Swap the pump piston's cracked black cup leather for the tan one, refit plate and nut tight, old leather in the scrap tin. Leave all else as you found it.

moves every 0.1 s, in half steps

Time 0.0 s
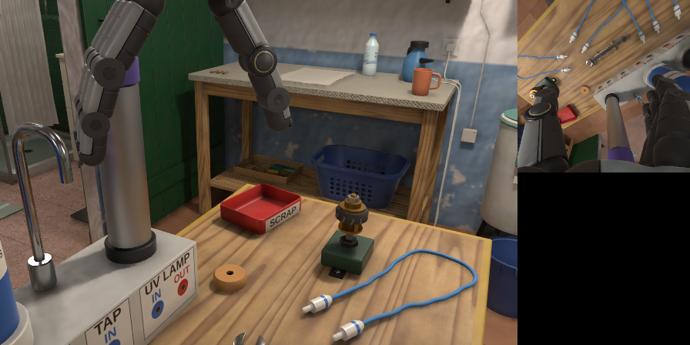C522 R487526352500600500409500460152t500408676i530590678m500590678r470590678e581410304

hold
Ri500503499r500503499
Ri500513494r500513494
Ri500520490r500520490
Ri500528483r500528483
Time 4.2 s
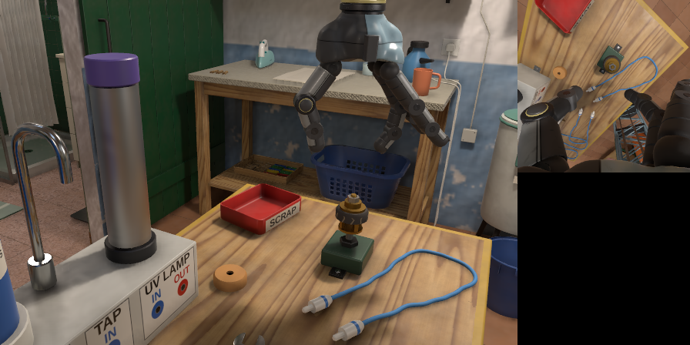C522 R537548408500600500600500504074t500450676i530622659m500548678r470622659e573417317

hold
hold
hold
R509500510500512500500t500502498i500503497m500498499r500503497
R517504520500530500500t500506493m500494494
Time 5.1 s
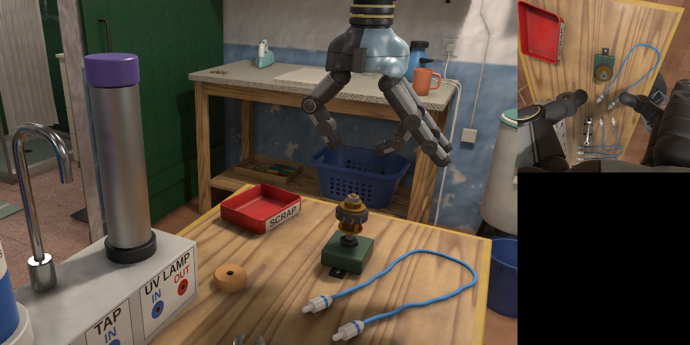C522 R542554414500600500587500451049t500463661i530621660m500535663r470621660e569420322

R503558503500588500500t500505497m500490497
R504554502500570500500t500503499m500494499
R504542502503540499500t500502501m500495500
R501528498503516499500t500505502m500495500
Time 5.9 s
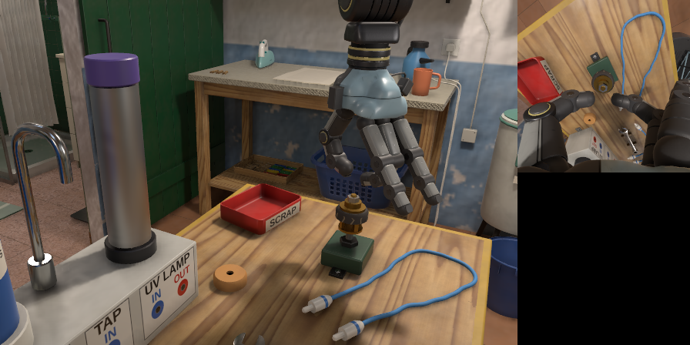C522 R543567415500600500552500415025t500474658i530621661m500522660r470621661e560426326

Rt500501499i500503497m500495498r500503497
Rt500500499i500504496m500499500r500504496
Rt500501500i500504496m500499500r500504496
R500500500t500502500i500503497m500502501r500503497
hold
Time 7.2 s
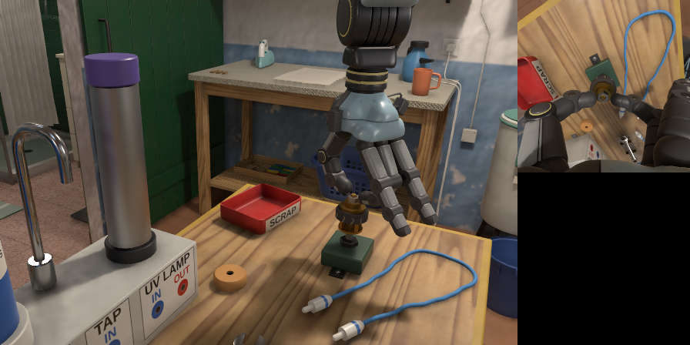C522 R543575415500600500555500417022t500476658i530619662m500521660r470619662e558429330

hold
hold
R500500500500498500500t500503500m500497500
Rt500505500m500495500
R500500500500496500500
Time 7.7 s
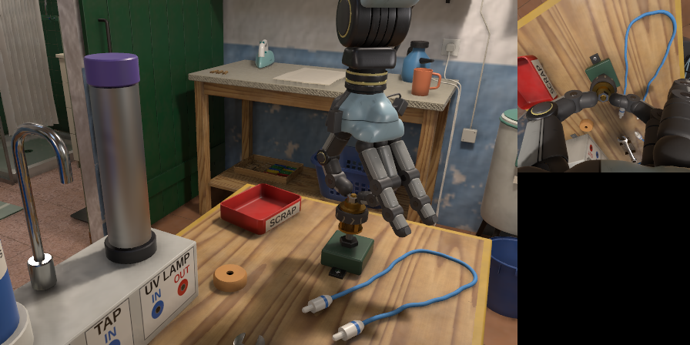C522 R543575415500600500556500417016t500479658i530619662m500518660r470619662e558429330

Rt500504500m500495500
R500498500500492500500t500503500m500496500
R500498500500484500500t500503500
R502500501500464500500t500501499i500505495m500496498
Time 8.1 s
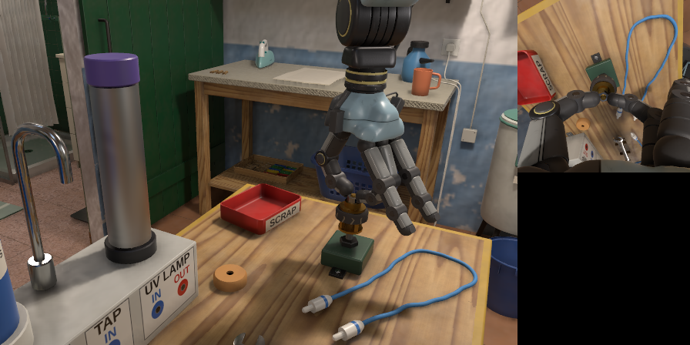C522 R543575415500600500563500422011t500482658i530619662m500516661r470619662e559429330

R502502501500444500500t500501498i500504497m500495497r500504497
R502502501499420502500t500503498i500502498m500493497r500502498
R502500501499406502500t500504498i500501499r500501499e545494521
R502500501500398500500t500505498i500499500m500492497r500498502
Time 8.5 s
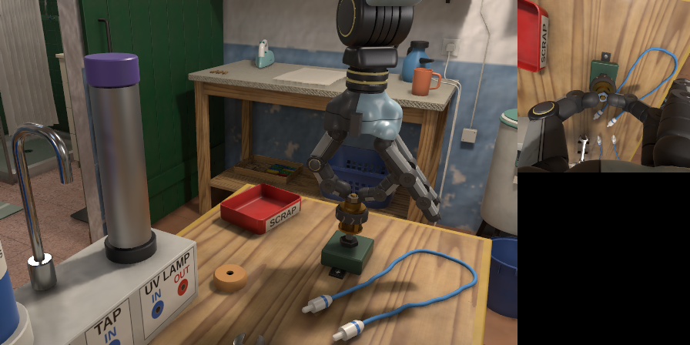C522 R543575415500600500595500469011t500481658i530617664m500515660r470620661e565428333

R501502503500398500500i500500499r500494504
R499502502500398500500t500506497i500500499m500491496r500494505
R499502502497398501500i500501499r500494504
R500502500499398502500t500507497i500502499m500490495r500493505
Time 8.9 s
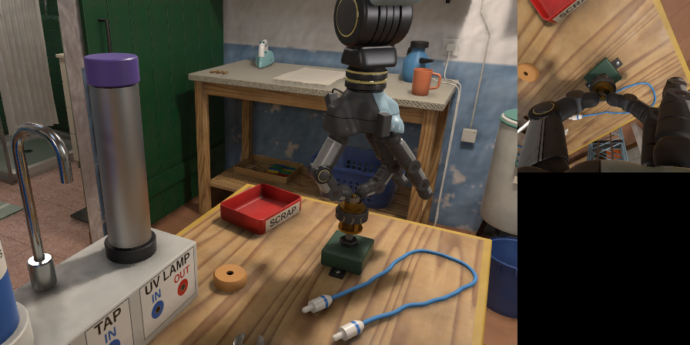C522 R543575415500600500595500532011t500481658i530611668m500515660r470615665e573427336

R500502500499398502500t500507496i500502499m500489494r500495503
R500502500500398500500t500508496i500501499r500493504e543502521
R499502502500398500500i500498502m500488494r500493504
R499502502499398502500i500497502r500492505
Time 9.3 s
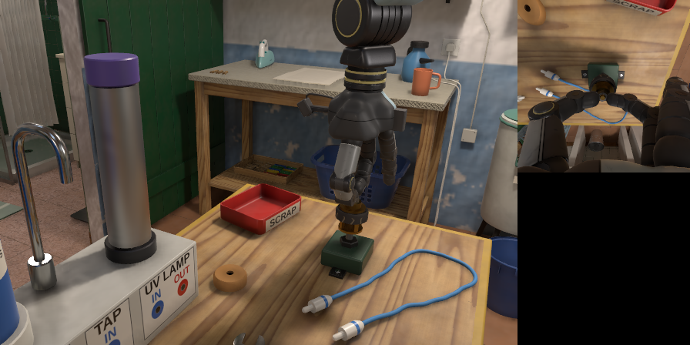C522 R543575415500600500542500591010t500481658i530610669m500514660r470605671e581428340

R500502500499398502500r500492505
R500502500500398500500i500498502m500489494r500493503
R500502500500396500500i500497502r500496502
R500502500499396502500i500498501m500490495r500497501
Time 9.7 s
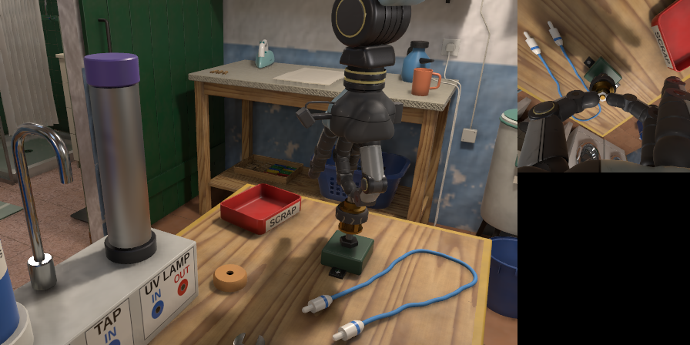C522 R542575415500600501471500596010t500481658i530607671m500514660r470598675e589428343

R500504500497398501500t500507496r500497501
R500504500498398499500
R500504500500398500500e546514524
R500504500499398502500
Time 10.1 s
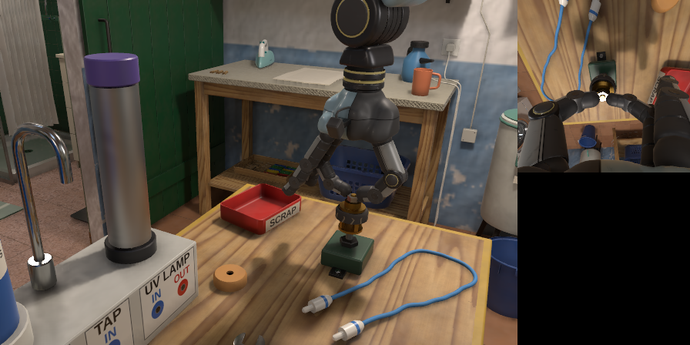C522 R542575415500600501415500553010t500481658i530602674m500514660r470594676e597430347

R500504500499398502500
R500504500500398500500
R500504500500398500500
R500504500497398501500
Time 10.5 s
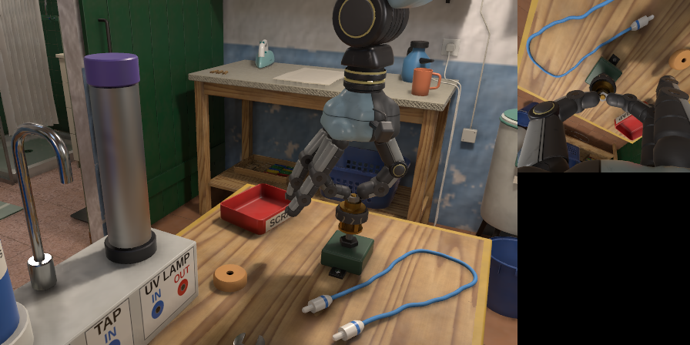C522 R542575415500600501401500484010t500481658i530602674m500514660r470594676e606433351

R500504500497398501500
R500504500500398500500e549528527
R500504500500398500500
R500504500500398500500
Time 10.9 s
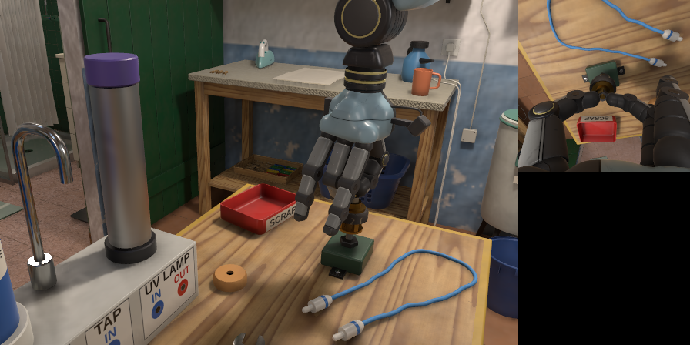C522 R542575415500600500437501423010t500481658i530602674m500514660r470594676e615438356

R500504500497396501500
R500504500499398502500
R500504500499400502500
R500504500500402500500
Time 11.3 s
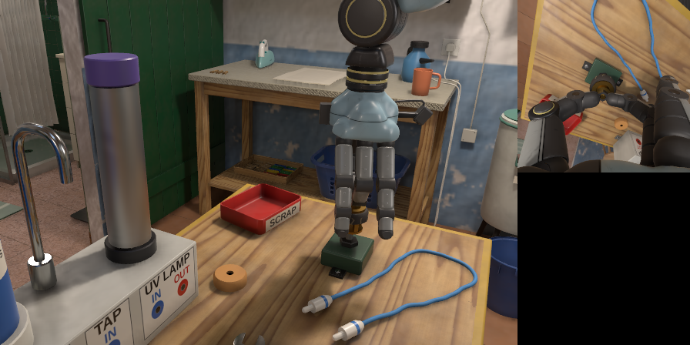C522 R543574415500600500503500400010t500481658i530602674m500514660r470594676e624444361

R500504500500402500500e540542528
R500504500500402500500
R499504502500414500500
R499504502500430500500
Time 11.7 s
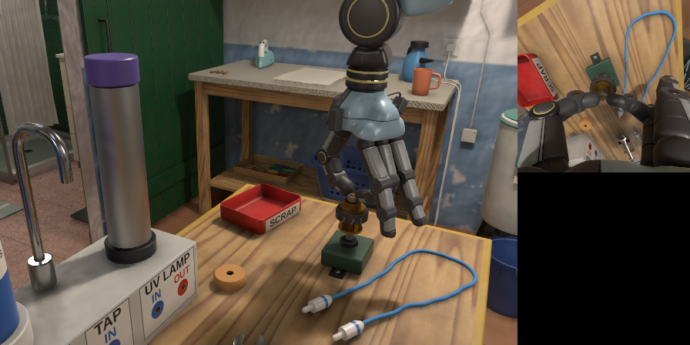C522 R543574415500600501562500422010t500482658i530602674m500515660r470594676e632452365

R500504500500458500500
R500504500498482499500
hold
hold
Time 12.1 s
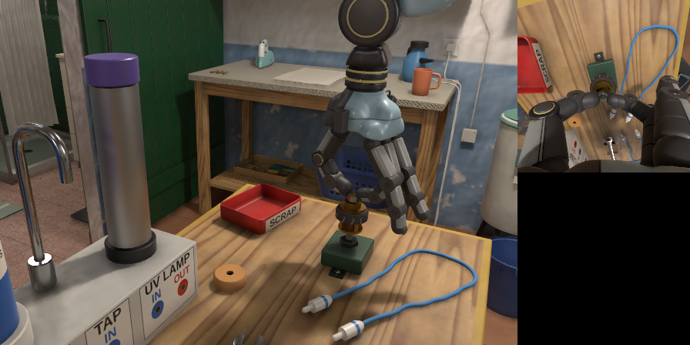C522 R543574415500600500572500431010t500482658i530602674m500515660r470594676e634454367

Rt500505497m500491496
R502504501500504500500t500502499i500502499m500496499
Rt500499500i500501500m500500501
R502504501500508500500m500501500
R500504500500526500500t500499500
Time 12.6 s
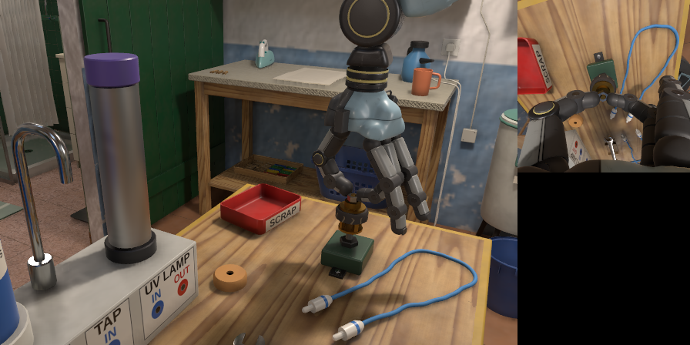C522 R543574415500600500571500429010t500481658i530602674m500515660r470594676e634454366

R500504500500550500500t500498500i500499501m500502500e486486492
R499502497500574500500t500497500i500503498m500504500r500506497
R499502497500588500500t500495500i500508495m500507500r500511494
R498500499500596500500t500495500r500517491
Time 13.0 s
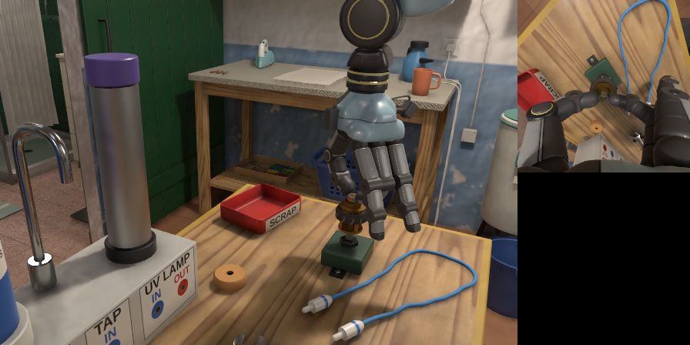C522 R543575415500600500532500405017t500478658i530603673m500519660r470599674e629449364

R498500499498598499500t500497500i500513491m500503500r500516490
R500500500498600499500t500499500r500514490e458468480
R498500499501600498500i500512490r500512491
R498500499501600498500i500510492
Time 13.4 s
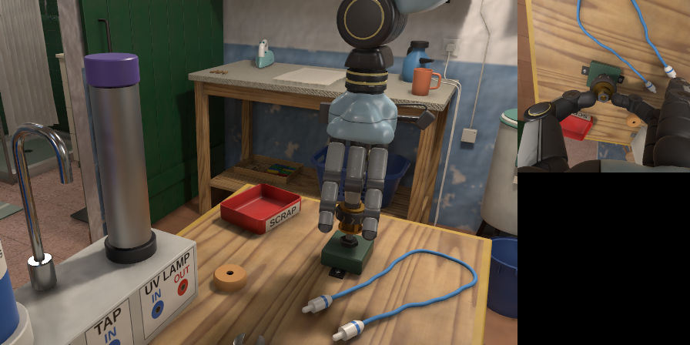C522 R543575415500600500463500407023t500476658i530614666m500522660r470618662e620442359

R497498501500600500500i500509492r500505496e459474478
R499498502500602500500i500509492r500503497
R502500501500602500500i500505496
R497498501501604498500i500505496
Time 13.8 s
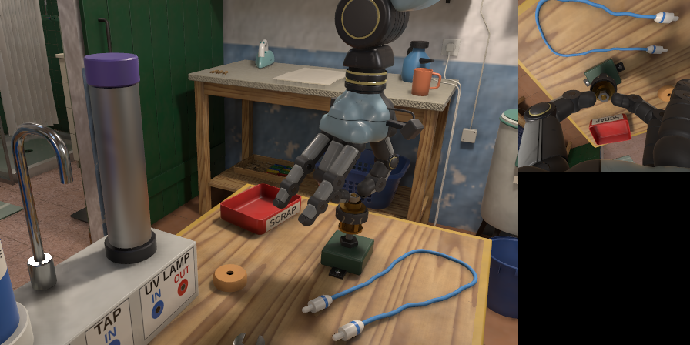C522 R543575415500600500411500454023t500476658i530622659m500522660r470623657e611436354

R499500502501604498500r500501499
R499500502500604500500r500501500e460482481
R502500501500604500500
R502498501500606500500
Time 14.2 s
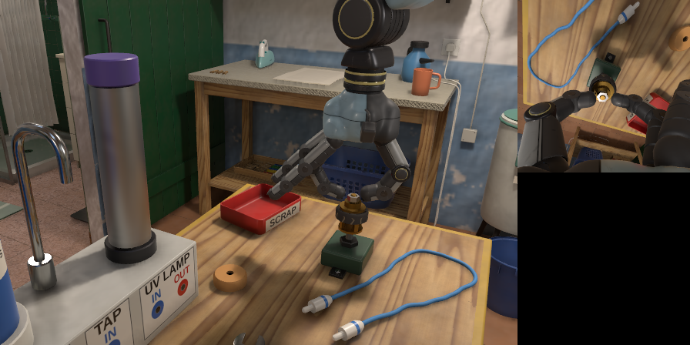C522 R543575415500600500403500526023t500476658i530623658m500522660r470626656e602432350

R500500500501606498500
R500500500501604498500
R502500501500604500500
R502500501500604500500e466492483
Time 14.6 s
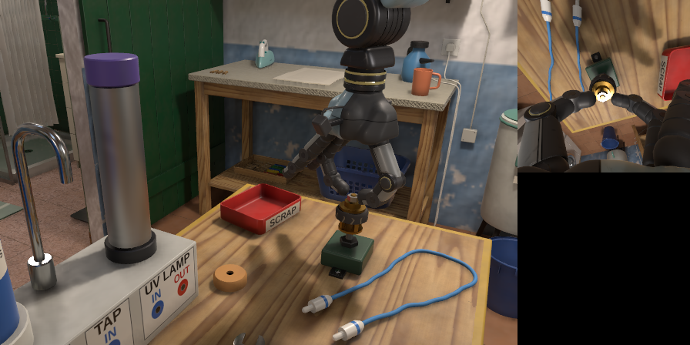C522 R543575415500600500446500584023t500476658i530623658m500522660r470625657e593429346

R502498501500604500500
R502498501501604498500
R500500500501606498500
R501500498501606498500
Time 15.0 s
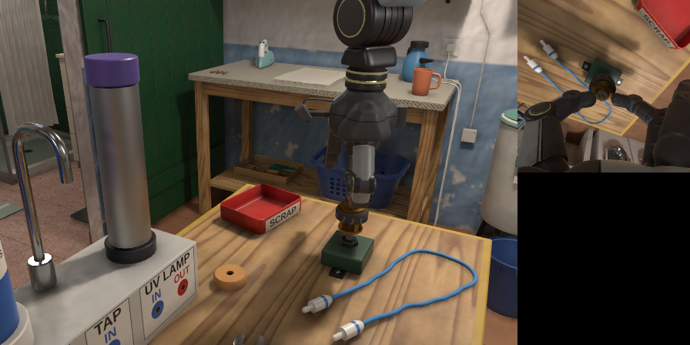C522 R543575415500600500518500598023t500476658i530623658m500522660r470625657e585428342

R502500501500604500500
R503500499500604500500e466498483
R501500498501604498500
R499500497501604498500
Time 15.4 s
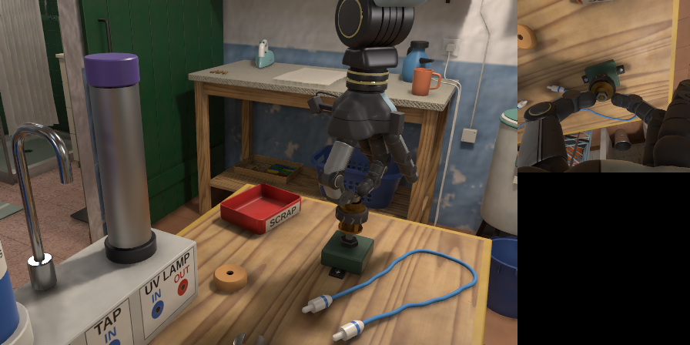C522 R543575415500600499574501568023t500476658i530623658m500522660r470625657e577428338

R498498499501604498500
R500500500501604498500
R501500498501606498500e464502482
R501500498501606498500
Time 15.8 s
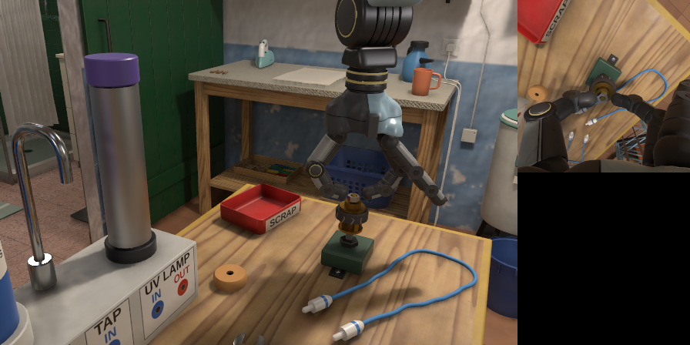C522 R543575415500600500600500491023t500476658i530623658m500522660r470625657e569428335

R501500498503602499500
R500500500502586501500
R499500497500566500500
R500500500500538500500
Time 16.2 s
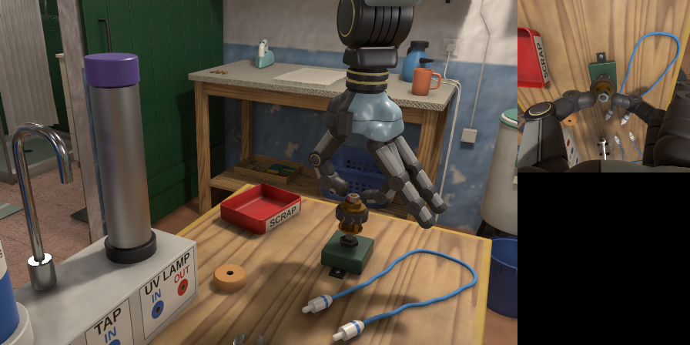C522 R543575415500600500576500435023t500476658i530623658m500522660r470625657e563428331

hold
R500500500
hold
hold
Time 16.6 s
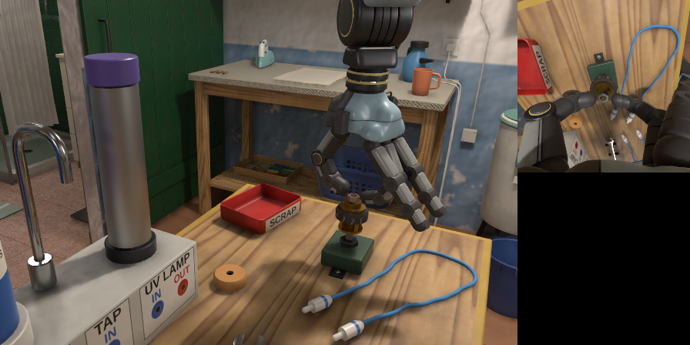C522 R543575415500600500572500430023t500476658i530623658m500522660r470625657e562429331

Rt500503500m500497500
R500500500498498499500t500505500m500495500
R500500500498496499500m500495500
R500500500500496500500t500504500m500495500
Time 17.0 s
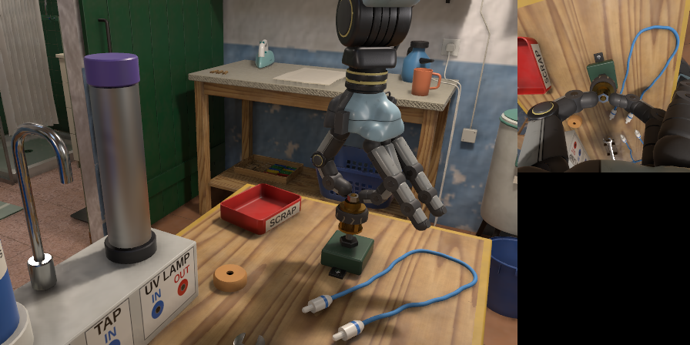C522 R543575415500600500573500431015t500480658i530623658m500518660r470625657e562429331

R500500500500492500500t500503500m500495500
R500498500500484500500t500503500
R500500500500464500500t500501498i500501499m500496497
R500500500500442500500i500499500m500496497r500498502
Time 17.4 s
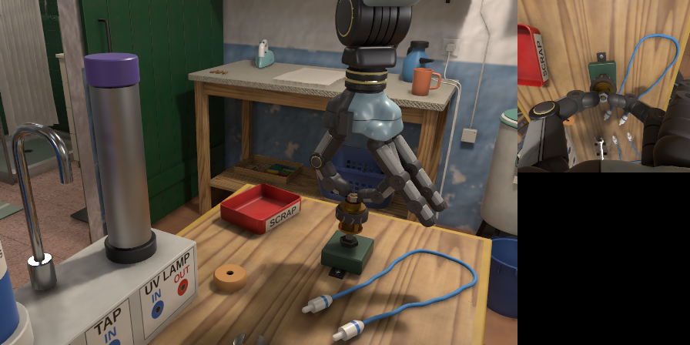C522 R543575415500600500584500445011t500481658i530623659m500515660r470625657e563429332

R500502500500418500500t500502498i500498501m500494497r500497503
R499502502499404502500t500503499i500499501m500495499r500496503
R499500502499396502500i500501499r500497503
R499502502499394502500t500504499i500502498m500494498r500497502
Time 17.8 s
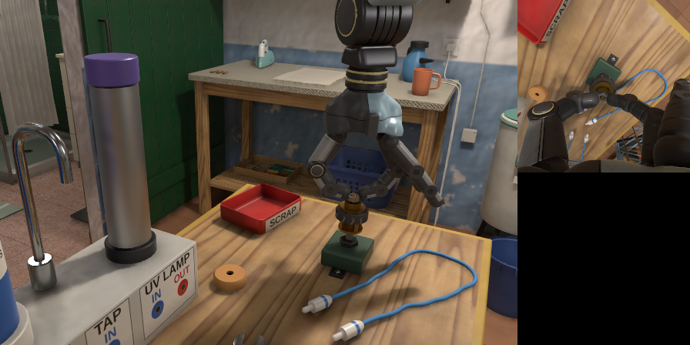C522 R543575415500600500600500510011t500481657i530619662m500515660r470621661e570428335

R499502502500394500500t500505498i500499500m500493497r500495504e545498521
R499502502500394500500i500496503r500495504
R499502502499394502500t500506497i500493505m500492496r500493505
R499502502499394502500i500492506m500491496
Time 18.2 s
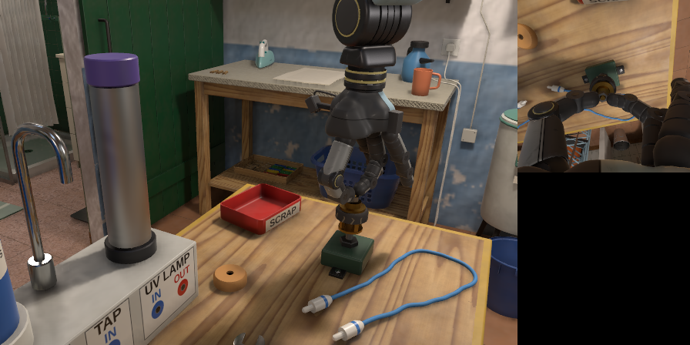C522 R543575415500600500566500575011t500481658i530614665m500515660r470614666e578427339

R499502502499394502500i500493505m500490496r500495503
R499502502499394502500t500507497i500494504m500490495r500494504
R500502500499394502500i500495503m500489494r500493504
R500502500500394500500t500508496i500496502m500488494r500493504
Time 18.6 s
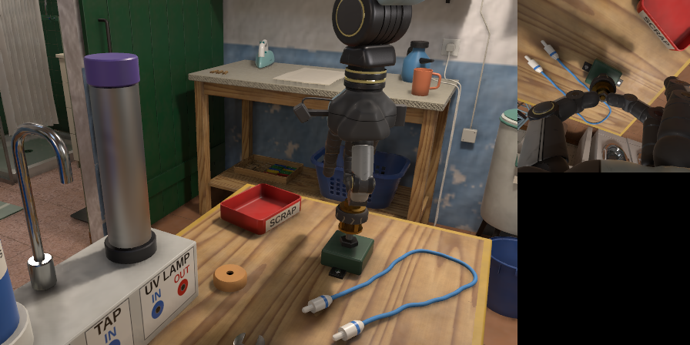C522 R542575415500600500507500600010t500481658i530607670m500514660r470608670e586428342

R500502500500394500500i500495503r500494504e544510523
R500502500500394500500t500509495i500494503m500487493r500494503
R500502500497394501500i500493503r500494503
R500502500497394501500i500494503r500495502
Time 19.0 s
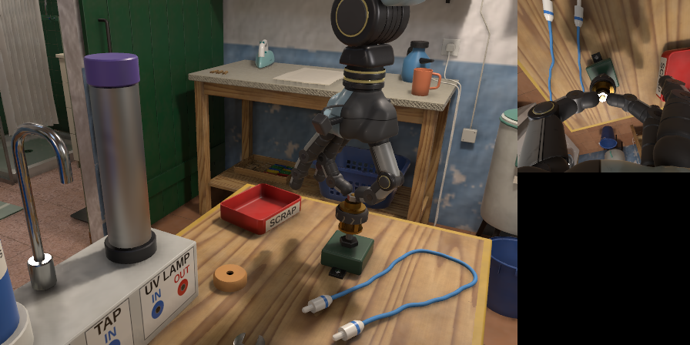C522 R542574415501600500430500572010t500481658i530599674m500514659r470599674e595430346

R500502500499394502500i500495502r500496502
R500502500499394502500t500508496m500488494r500496502
R500504500499394502500i500497501
R500504500500394500500e550520526
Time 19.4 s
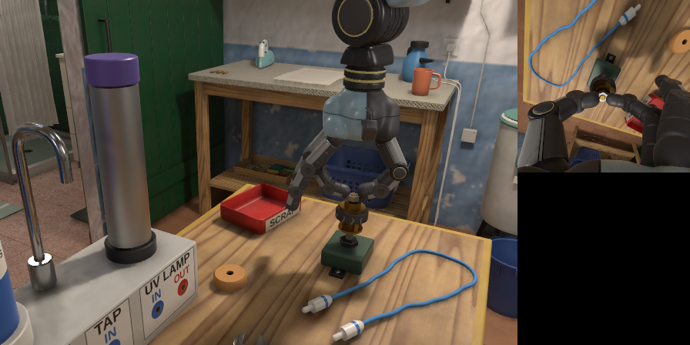C522 R542574415500600500400500505010t500481658i530595676m500514660r470595676e603432350

R503502499500396500500
R503502499500398500500
R502504501497400501500
R502504501497400501500t500507496m500489494
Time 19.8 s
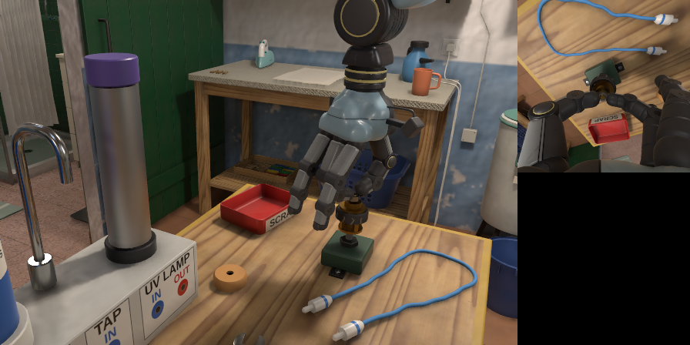C522 R543574415500600500422500438010t500481658i530595676m500514660r470595676e612436355

R502504501499398502500
R502504501499398502500m500489495
R502504501500398500500e547536527
R502504501500400500500
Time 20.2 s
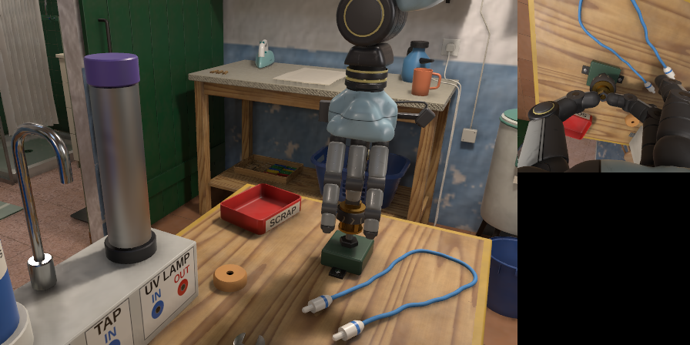C522 R543574415500600500473500404010t500481657i530595676m500514660r470595676e622442359

R502504501500400500500
R502504501500400500500
R502504501499402502500
R502504501499412502500e539542525
